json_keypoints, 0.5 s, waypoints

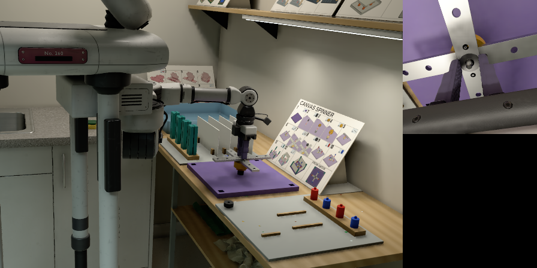R 742 244 101, 0 0 -100, -11 -99 0, 25. Base. Camera -192 -1187 644, 45 85 -27, 89 -45 6
{"arm": {"points": [742.2, 244.0, 220.9, 744.8, 266.3, 100.9, 739.8, 221.7, 100.9]}, "base": [0.0, 0.0, 0.000]}

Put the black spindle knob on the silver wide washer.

{"arm": {"points": [741.3, 242.4, 227.4, 744.3, 272.3, 107.4, 738.4, 212.6, 107.4]}, "base": [0.1, 0.2, 0.000]}
